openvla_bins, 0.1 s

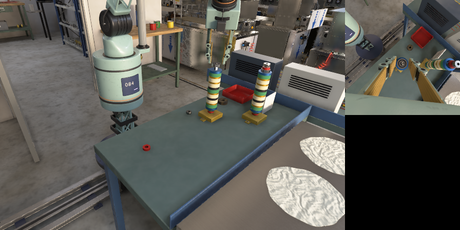R 200 -258 1003, 6 59 80, 98 12 -16, 49. Camera 609, 2 -85 -52

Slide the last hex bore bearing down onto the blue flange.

129 128 128 135 129 127 71
